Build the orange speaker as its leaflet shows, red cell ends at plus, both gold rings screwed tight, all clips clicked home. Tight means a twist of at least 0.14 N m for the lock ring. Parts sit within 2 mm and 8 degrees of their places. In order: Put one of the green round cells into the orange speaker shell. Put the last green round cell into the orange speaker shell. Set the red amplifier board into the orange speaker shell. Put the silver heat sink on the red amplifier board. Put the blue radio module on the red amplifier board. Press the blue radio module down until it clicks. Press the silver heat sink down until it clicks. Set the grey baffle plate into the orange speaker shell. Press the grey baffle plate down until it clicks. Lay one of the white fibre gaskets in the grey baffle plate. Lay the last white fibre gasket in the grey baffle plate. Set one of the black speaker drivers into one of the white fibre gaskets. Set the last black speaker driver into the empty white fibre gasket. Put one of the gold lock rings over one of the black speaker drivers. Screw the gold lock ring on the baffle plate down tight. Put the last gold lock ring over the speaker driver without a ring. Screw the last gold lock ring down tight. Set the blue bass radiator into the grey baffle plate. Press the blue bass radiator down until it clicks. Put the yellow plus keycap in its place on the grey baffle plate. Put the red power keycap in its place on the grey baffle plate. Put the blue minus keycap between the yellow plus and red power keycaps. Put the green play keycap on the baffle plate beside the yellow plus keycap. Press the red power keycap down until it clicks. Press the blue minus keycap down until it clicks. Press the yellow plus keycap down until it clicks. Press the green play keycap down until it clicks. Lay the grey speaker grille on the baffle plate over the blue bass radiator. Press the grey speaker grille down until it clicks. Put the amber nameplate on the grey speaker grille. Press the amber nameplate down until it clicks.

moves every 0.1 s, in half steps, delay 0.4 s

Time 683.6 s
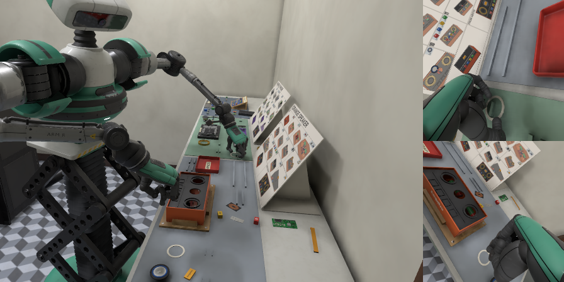C521 R481602406500600501593500537000t521544581i517547624m506543574r490540566l477539560e384537359 L541635550507599515436493577025t516481607i516427608m507456572r490460564l479461558e463541600

L500472500
L498464499m500500497r500499498l500499498
L498460499
L499464502
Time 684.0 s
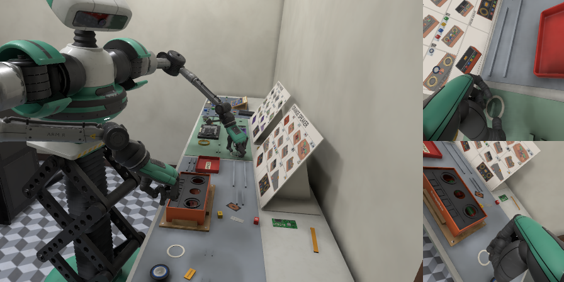C521 R481602406500600501593500537000t521544581i517547624m506543574r490540566l477539560e384537359 L541633550507599515436493577025t516481607i517427608m507456568r490460561l479460555e462540601

L500476500m500499499r499499499l500499499
hold
hold
hold
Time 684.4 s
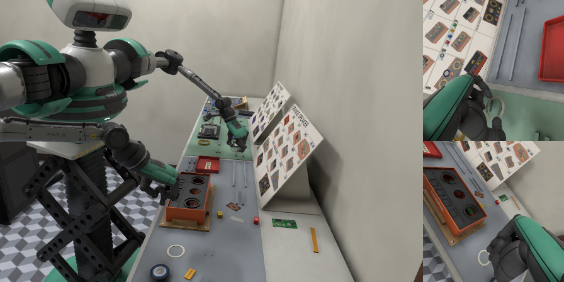C521 R481602406500600501593500537000t521544581i517547624m506543574r490540566l477539560e384537359 L541628550508598516436493577025t516481607i517427608m507456565r490459558l479460553e459539602

L500458500
L496418493
L483410464498500501500
L468430433
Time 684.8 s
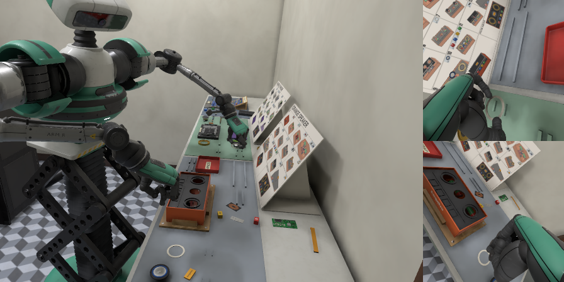C521 R481602406500600501593500537000t521544581i517547624m506543574r490540566l477539560e384537359 L541624550507599516436493577025t516481607i517427608m507455564r490458557l478459552e458539603

L458460410495500503500
L454484396495500503500
L449498389495500505500
L449500389493500504500
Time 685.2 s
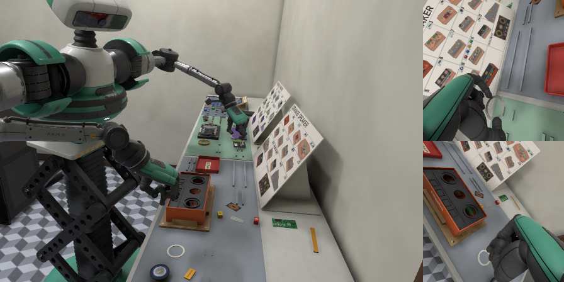C521 R481602406500600501593499537000t521544581i517547624m506543574r490540566l477539560e384537359 L539609545507599514436493577025t516481607i517427608m507455564r490458557l478459552e455537604

L447502390493500502500
L447500390493500502500
L449498389493500502500e562502461
L449500389493500504500e570500449
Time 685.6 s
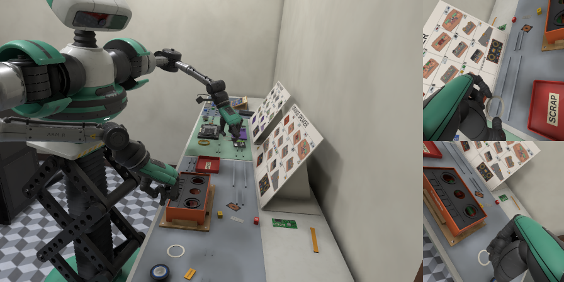C521 R481602406500600501593500537000t521544581i517547624m506543574r490540566l477539560e384537359 L528606523505599511436495577025t516481607i517427608m507455564r490458557l478459552e459537603

L449500389493500502500
L449500391495500503500
L449500391495500503500
L452506394493500502500
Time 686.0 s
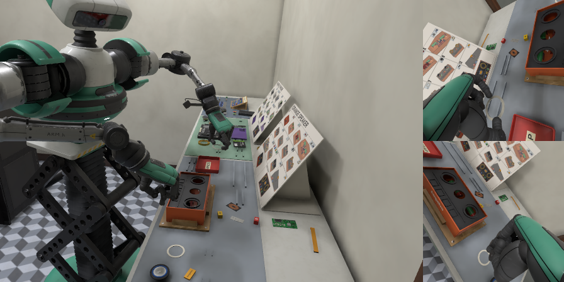C521 R481602406500600501593500537000t521544581i517547624m506543574r490540566l477539560e384537359 L517606500503600506436497577025t516481607i517427608m507455564r490458557l478459552e470539596

L459530414493500502500
L471552440e531532440
L485560471e516528465
L496552491e504522485
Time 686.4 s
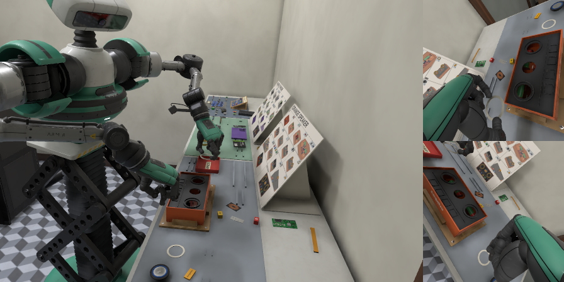C521 R481602406500600501593500537000t521544581i517547624m506543574r490540566l477539560e384537359 L506606477501600503436499577025t516481607i517427608m507455564r490458557l478459552e485541581

L500532500
L499510502
hold
hold
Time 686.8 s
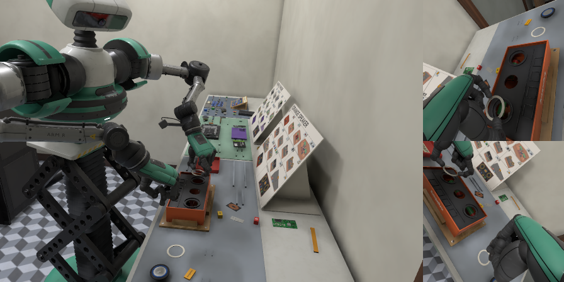C521 R481602406500600501593500537000t521544581i517547624m506543574r490540566l477539560e384537359 L501616466500600500436500577025t516481607i517427608m507455564r490458557l478459552e492547569

L500500500
hold
hold
L501498498
hold
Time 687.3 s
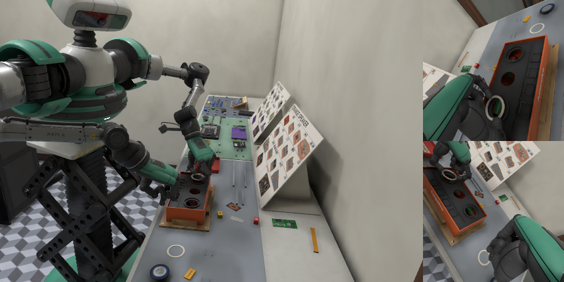C521 R481602406500600501593500537000t521544581i517547624m506543574r490540566l477539560e384537359 L501619466500600500437500577025t516481607i517427608m507455564r490458557l478459552e492549568

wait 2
L499506502500498500500
L499512502
L499514502
L502510501498500499500
L500506500
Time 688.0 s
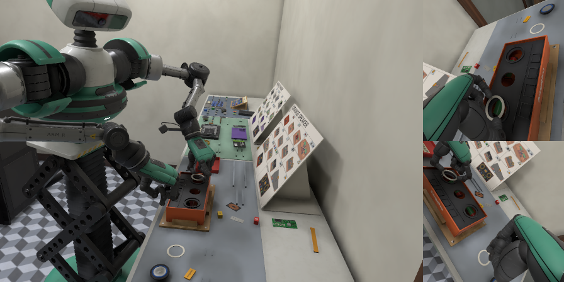C521 R481602406500600501593500537000t521544581i517547624m506543574r490540566l477539560e384537359 L501619465500600500437500577025t516481607i517427608m507455564r490458557l478459552e492549568

hold
hold
Li500503499
Lt500499500i500501500
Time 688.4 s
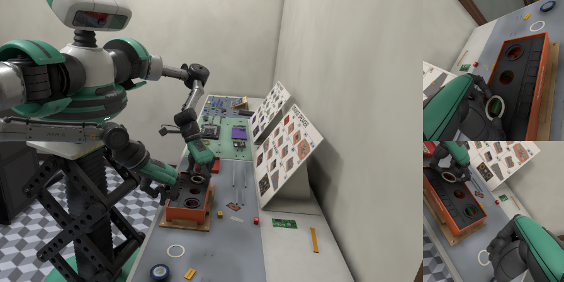C521 R481602406500600501593499537000t521544581i517547624m506543574r490540566l477539560e384537359 L501621466500600500436501577025t516481607i517427608m507455564r490458557l478459552e492550568

Lt500501500i500499500
Lt499502500
Li500497500
Lt500503501
Lt499503502i499496500
Lt499504502
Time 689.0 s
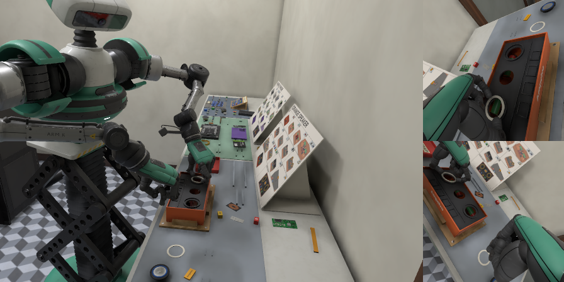C521 R481602406500600501593499537000t521544581i517547624m506543574r490540566l477539560e384537359 L501621466500600499436501577026t516481607i517427608m507455564r490458557l478459552e492550568

Lt499504502i500498500
hold
L501500502t500504502i500500501
L499480502t501504502i500501500
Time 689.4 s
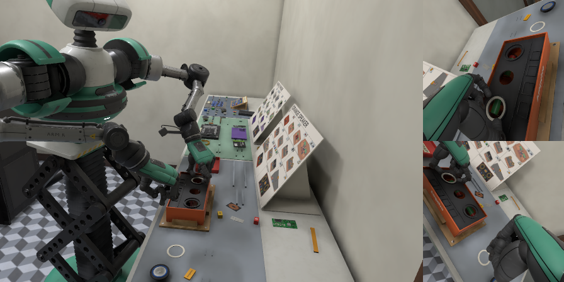C521 R481602406500600501593499537000t521544581i517547624m506543574r490540566l477539560e384537359 L501621465500600499436501577028t516482607i516424608m507455564r490458557l478459552e492550568

L499458502t501504502
L500438500500500500500t501499499i500499500m500501503r500500502l500501502
L498436499t500497498i500499500m500500506l501502503
L498458499m500500506r500501506l501502504
Lm500500506l501502503e502488499
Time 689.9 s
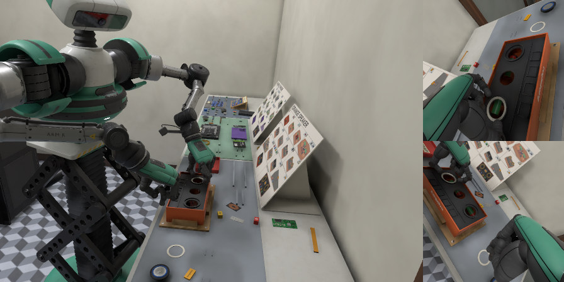C521 R481602406500600501593500537000t521544581i517547624m506543574r490540566l477539560e384537359 L501620466500600499436501577032t515486609i516422608m507455564r490458557l478459552e492550568

Lt500500499m500501505r500500504l501501503
Lr500500502l500500502
Ri500502501 Lr500500502l500500502
Rt500500508i499510503
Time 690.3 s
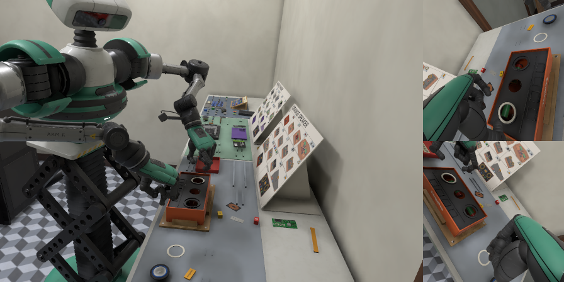C521 R481602406500600501593499537000t521544581i517547624m506543574r490540566l477539560e384537359 L501608466500600499436501577031t516484608i516422608m507456569r490459560l479460555e492545570

Rt498492528i497528505 Ll500500502
Rt495469542i497545502l501500500 Lr500501501
Rt495451534i499547497
Rt496456517i500534495
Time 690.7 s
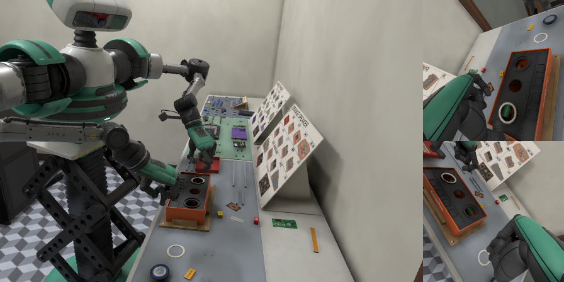C521 R481602406500600501593500537000t521544581i517547624m506543574r490540566l477539560e384537359 L501608466500600500436500577030t516484607i516422608m507457574r490459564l479461558e492544569

Rt499471502
Rt499486498
hold
R500500500t499502501i500498501 L501498502
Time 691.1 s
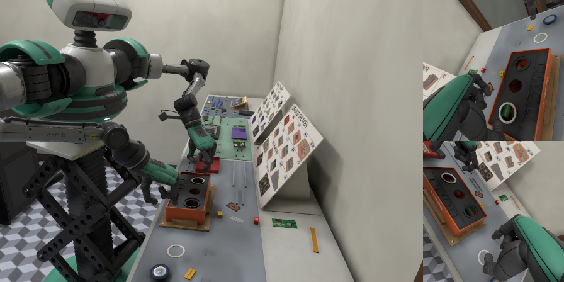C521 R481602406500600501593499537032t517519622i515588628m506543574r490540566l478539560e384537359 L501608466500600500436500577030t516484607i516422608m507457574r490460566l478461560e492544569

R508514494t500510501i500493501 L511494530500504500500
R516530486500496500500t500515501i500488501 L523488568500508500500
R524542480500494500500t500512500i500488499 L532486596500512500500
R527550478500494500500t500507500i500488492 L537484608500514500500
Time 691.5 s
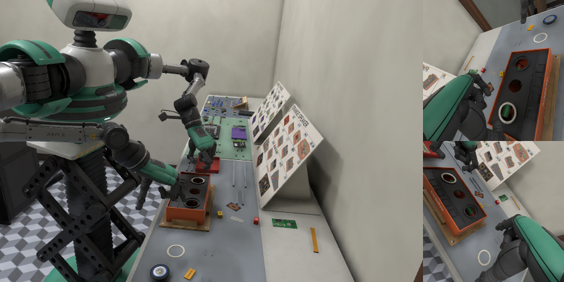C521 R481602406500600501593500537070t515489623i515605624m506543574r490540566l478539560e384537359 L501608466500600500436500577030t516484607i516422608m507457574r490460566l478461560e492544569

R527550476500494500500i500487485 L535484607500514500500
R525548478498494499500t500499497i501490484 L533484600500512500500
R522542481t500504493i500497492 L529486585500512500500
R519538484500498500500t501510486i501499496 L525488569500510500500
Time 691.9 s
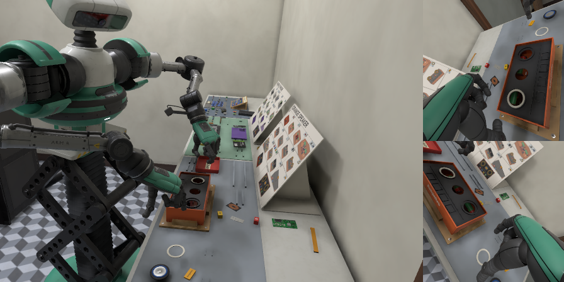C521 R484608403500600501592500539052t515501626i515592625m506543574r490540566l478539560e388538358 L505607477500600500440500580030t516484607i516422608m507457574r490460566l478461560e485542582

R511534489500498500500t501512487i500499500 L516494542
R506528493t501517497i502488496m500500498r500500498l501500498 L506498516502502501500
R501518496t499497502i500499499m500501500r500499500l501500500
Rt500499495m500500501r500500501
